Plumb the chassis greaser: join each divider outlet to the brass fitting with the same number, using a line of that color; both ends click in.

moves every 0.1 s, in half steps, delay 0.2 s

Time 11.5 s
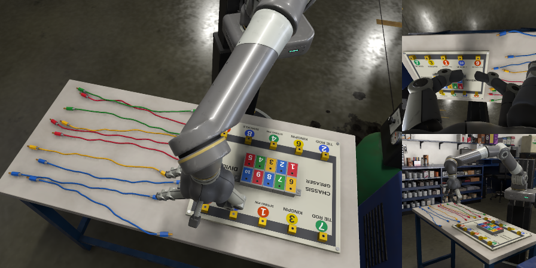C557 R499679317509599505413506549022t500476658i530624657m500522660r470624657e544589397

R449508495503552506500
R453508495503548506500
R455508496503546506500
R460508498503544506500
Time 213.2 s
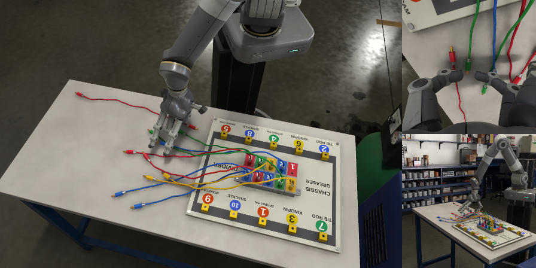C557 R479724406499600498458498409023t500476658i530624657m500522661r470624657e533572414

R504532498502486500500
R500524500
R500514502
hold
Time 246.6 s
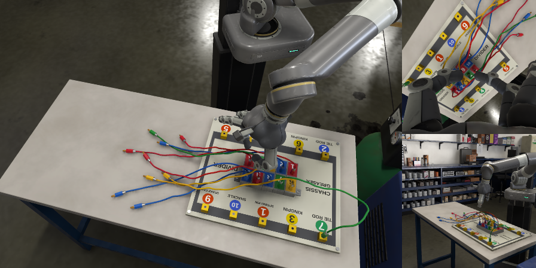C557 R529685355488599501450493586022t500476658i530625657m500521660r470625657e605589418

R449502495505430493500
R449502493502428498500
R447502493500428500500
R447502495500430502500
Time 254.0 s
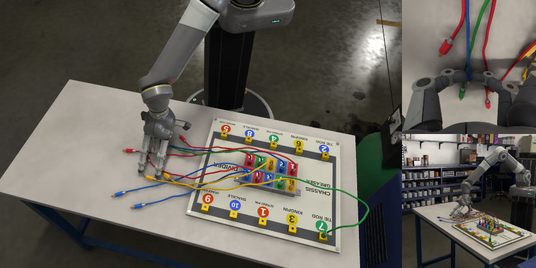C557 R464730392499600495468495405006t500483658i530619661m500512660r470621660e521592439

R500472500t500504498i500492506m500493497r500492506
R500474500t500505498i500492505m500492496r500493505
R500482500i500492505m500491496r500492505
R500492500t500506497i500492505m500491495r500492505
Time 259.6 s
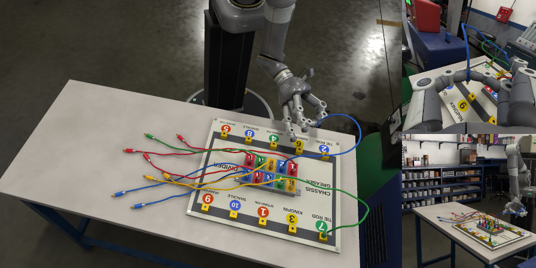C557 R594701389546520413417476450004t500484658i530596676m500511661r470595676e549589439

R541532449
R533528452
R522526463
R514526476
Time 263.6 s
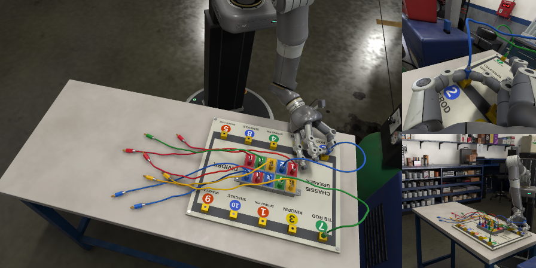C557 R603720377545521413416476451007t500480660i530596676m500511661r470594676e555608430

R502488498t500499498i500517490m500505499r500517491
R502484498t500502498i500517490r500522487
R502482498t500508499i500521485m500494500r500522485
R502484498t500507499m500495500
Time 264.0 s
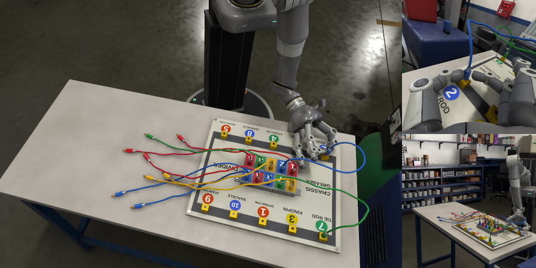C557 R603718377545521413416476451016t500477659i530607670m500517660r470606670e555606431

R502488498t500506500m500495500
R500494498t500499500m500495500
Rt500502498m500495497r500499500
Rt500509494i500497503m500485491r500494505
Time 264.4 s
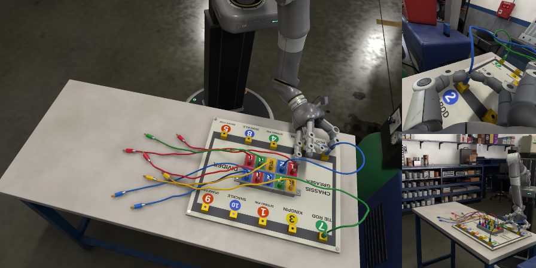C557 R603715376545521413416476451005t500483659i530624658m500512660r470624657e555603432

R500502500t500516490i500493506m500478485r500493506
R498506500t500517489i500491508m500478485r500492506
R496512500t500517489i500492506m500479486r500492506
R496518500t500517489i500492506m500478486r500492506
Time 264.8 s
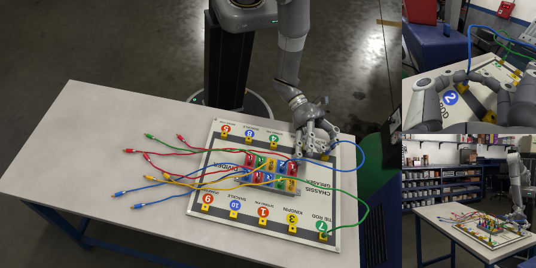C557 R603715376545521413416476451001t500483658i530620661m500508658r470619662e555603432

R494522501i500493505r500492505
R494524501t500517489r500492505
R496524502t500517489r500492505
R496526500i500501499r500492505
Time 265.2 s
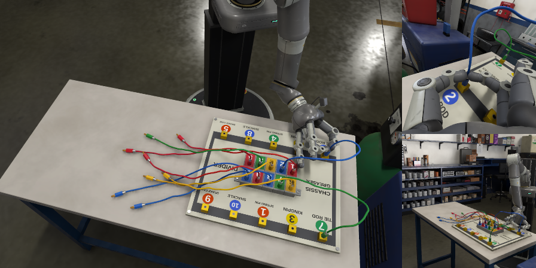C557 R603716376545520413416476451001t500484659i530607671m500508658r470608669e555605431

R494524499t500517489r500492504
R498524498r500493504
R500524500
Rr500496502
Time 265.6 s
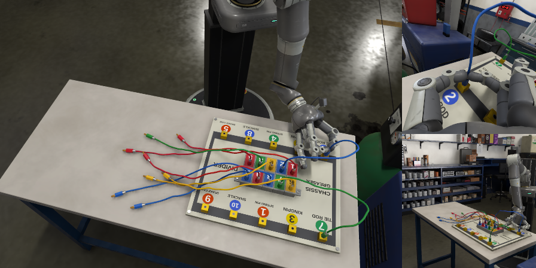C557 R603716376545520413416477451001t500484658i530603673m500508658r470599674e555606431

R502524502
hold
hold
R500522500t500515490i500504498m500479488r500503498
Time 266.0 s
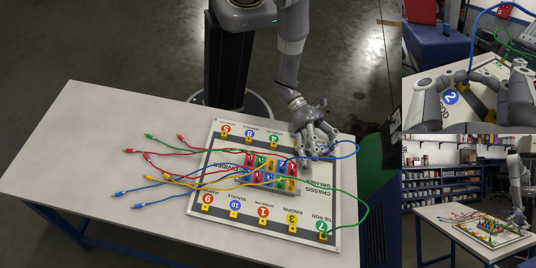C557 R603716376545520413416477451001t500485658i530603673m500509658r470595677e555606431

R500520502t500506495i500513491m500492495r500514492
R500516502500500502500t500495500i500519486m500507501r500524485
R498510504500504500500t500491501i500514489m500513502
R491502511502512496500t500490501m500513503r500515490e500502498
R482494520505518491500t500493499i500506494m500510502r500509493
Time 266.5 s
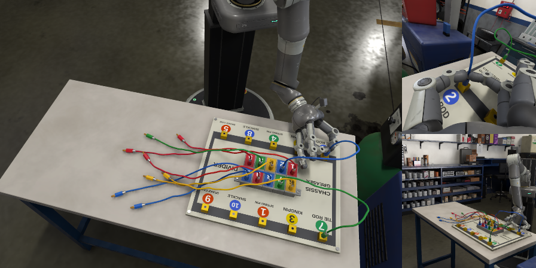C557 R603717376544521413415477452009t500481658i530619662m500514658r470614665e556606431

R465492530507524487500t500498499m500503501r500506495
R449494533505524485500
R435498531503518490500
R427498530501512494500r500501499
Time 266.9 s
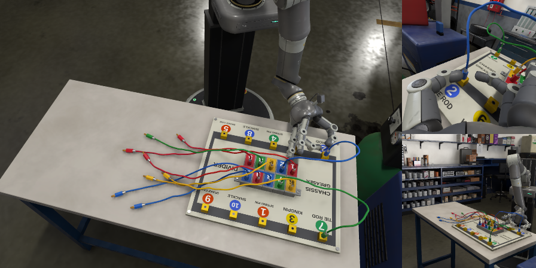C557 R597716381533522408408485464024t500475658i530623658m500523660r470623658e555606431

R424498528500510496500e477504494
R432498523500508496500
R449500515
R469500511500502498500
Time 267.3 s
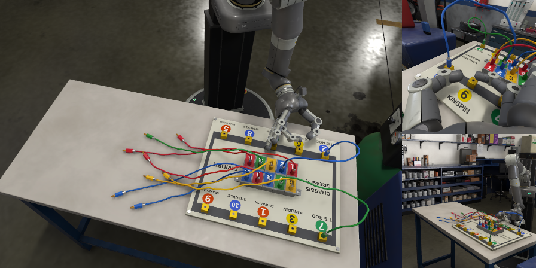C557 R581716388525522406404490472023t500476658i530624657m500522660r470624657e550606430

R484500506
hold
hold
hold
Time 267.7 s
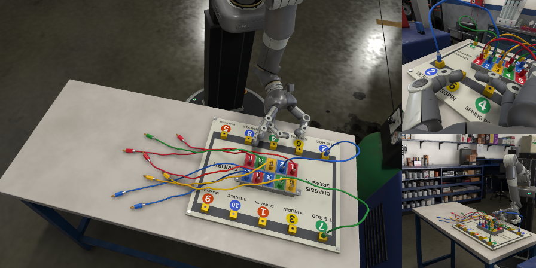C557 R575715390524521405404492474023t500476658i530624657m500522660r470625657e549606430

R498490502500498502500
R494476503500496502500
R488454505500490502500
R481434506498482504500
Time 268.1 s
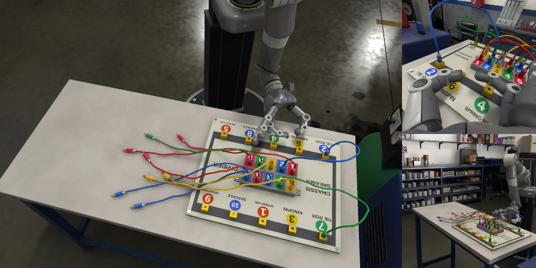C557 R574712390526522406405491471023t500476658i530624657m500522660r470625657e548603431

R470414497496472504500
R457406490496462504500
R446416500498458504500e422406581
R437430511498458504500
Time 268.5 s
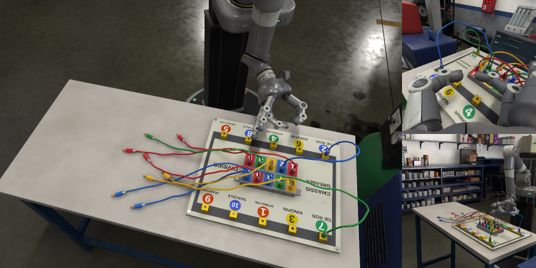C557 R567693390546521414414487450022t500476658i530624657m500522660r470625657e538582444

R422446502503464506500
R406460484509472509500
R392474469520484518500
R383486460529496525500
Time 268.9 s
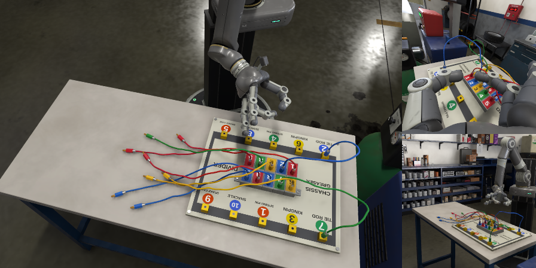C557 R549682389564528428429485431022t500476658i530624657m500522660r470625657e525569458

R389490455536504533500
R393492455542506538500
R393494455544504540500
R391498453545504542500
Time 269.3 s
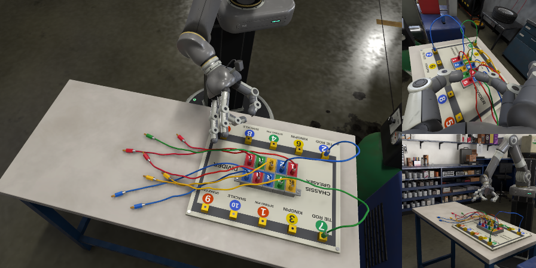C557 R524681380552562441432489428022t500476658i530624657m500522660r470625657e529562467

R388504449545502546500e538524460
R390508447545500548500e541546433
R394516449545500548500e536566418
R403532454541498544500e529582409
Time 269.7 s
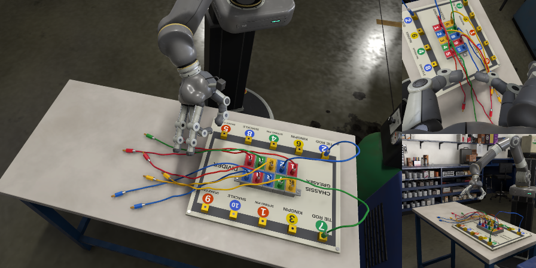C557 R501682372530588464434492425022t500476658i530624657m500522660r470625657e535568459

R413550459536498538500
R422570462530498533500
R432586469521496524500
R445596478511496513500
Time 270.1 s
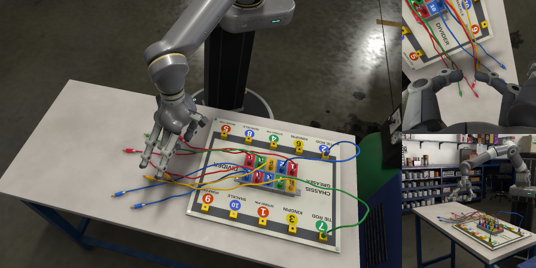C557 R478694362501600492437494422022t500476658i530624656m500522660r470625657e538587440

R458594484505498506500
R473582489500498502500
R487564493
R496542496
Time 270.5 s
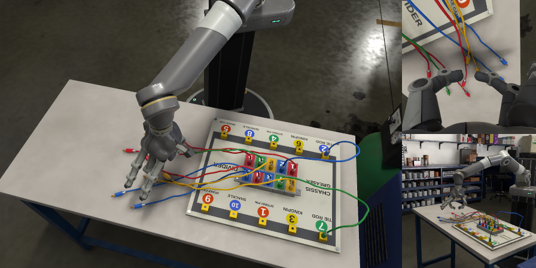C557 R468712359497600496439495421022t500476658i530624657m500522660r470625657e531604431

R498524500
R500510500
R500506500
hold
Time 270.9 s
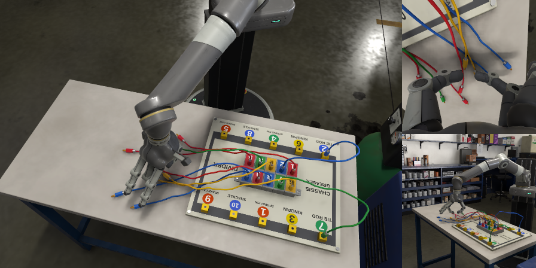C557 R468717358497600496439495421022t500476658i530624656m500522660r470625657e529607430

hold
hold
R504512500496504496500
R506526499489506491500
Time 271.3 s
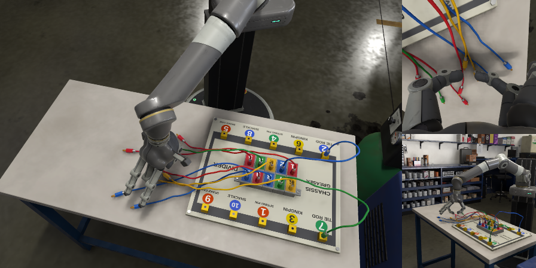C557 R468717358497600496439495421022t500476658i530624657m500522660r470625657e529608429

R504538502487508489500
R504542502487508489500
R506538503491506493500
R506528503496502496500
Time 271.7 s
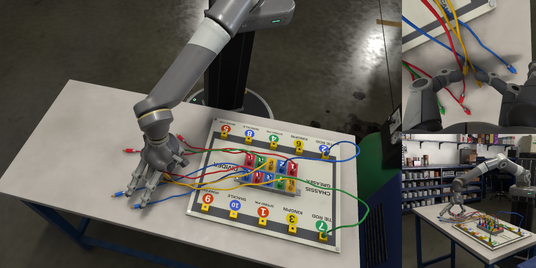C557 R469725358503599487434493425022t500476658i530624656m500522660r470625657e525608430

R505520506e504510496
R505516506e506506497
Re500500500
R500502500
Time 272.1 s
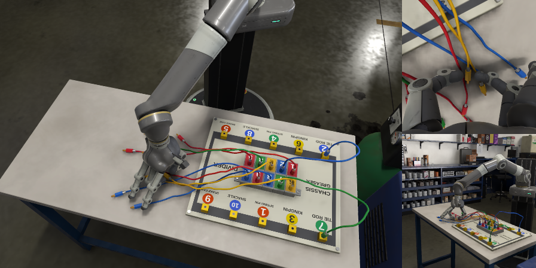C557 R470730359505599485433492426022t500476658i530624657m500522660r470625657e525609429

hold
hold
Rt500504500m500496500
Rt500505500m500495500
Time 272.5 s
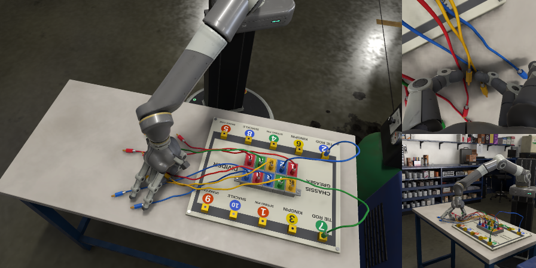C557 R470730359505599485433492426022t500476658i530624657m500522660r470625657e525609430

Rm500495500
Rt500504500m500495500
Rt500503500m500495500
Rt500503500m500495500
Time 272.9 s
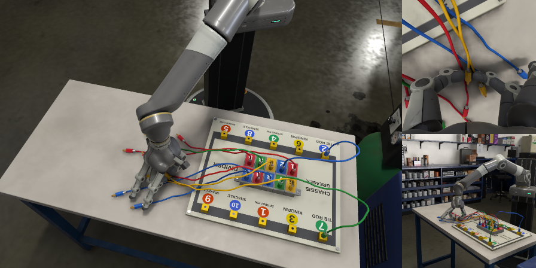C557 R470730359505599485433492426012t500481658i530624657m500516660r470625657e525609430

Rt500503500m500495500
Rt500500499i500500501m500498499
Rt500503498i500498502m500495497r500496503
Rt500503498i500495505m500494497r500494505
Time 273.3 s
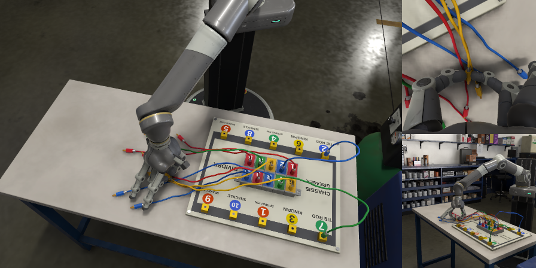C557 R470730359505599485433492426007t500483658i530625656m500513660r470624657e525609430

R500500500t500504498i500493506m500493497r500493506
R500494500i500492506r500493505
R500486500t500505498i500492506m500492496r500492506
R500478500i500492506m500491496r500492506
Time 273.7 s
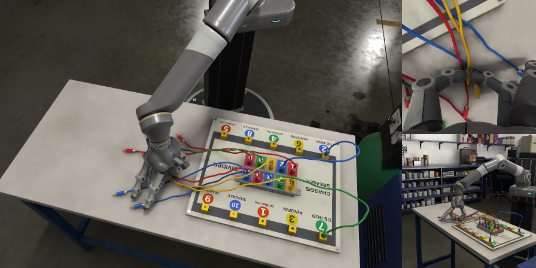C557 R470729359505599485433492426005t500483657i530617663m500512660r470616664e525609430

R500472502t500506497i500492505m500490495r500492505
R500472502i500492505r500492505
R500476500i500492505r500492505
R500488500t500506497i500492505r500492505
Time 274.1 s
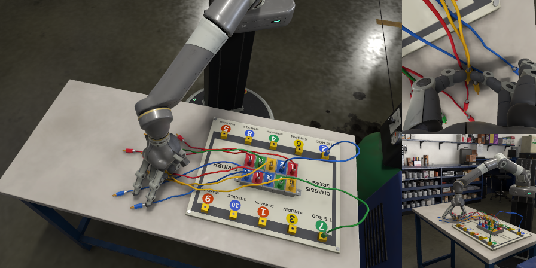C557 R470724359505599485433492426005t500483658i530607670m500512660r470607670e526606431

R500496500i500492505r500492504
Ri500493503r500492504
hold
hold
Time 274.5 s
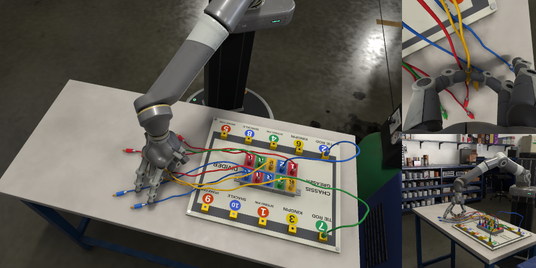C557 R470723359505599485433492426005t500484658i530599675m500512660r470598674e526605431

Ri500497501r500498501
hold
hold
hold
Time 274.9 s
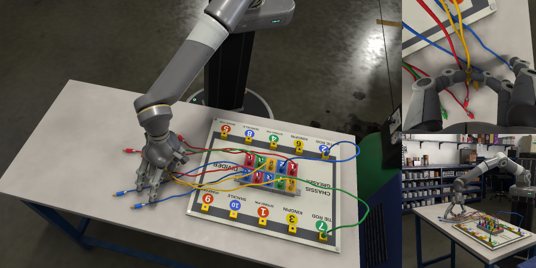C557 R470723359505599485433492426005t500484658i530595676m500512660r470595676e526605431

R500490498t500508496i500501500m500488493r500501499
R502476496t500512493i500504499m500481488r500503498
R503458494500502500500i500505498m500480487r500504498
R505442493498504500500t500513493m500479487r500504498
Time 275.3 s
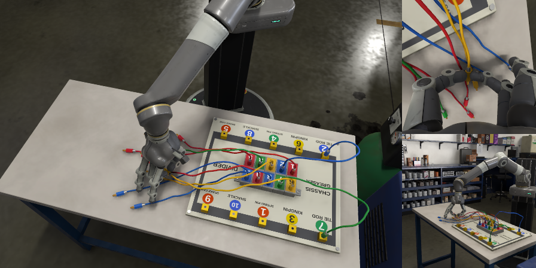C557 R470720359505599485433492426004t500484658i530596676m500512660r470596675e526604432

R513426493496506496500m500479486
R521414492491508491500t500514492m500478485e515452525
R531404491483510488500
R541402492476510484500i500499500m500476484r500499501
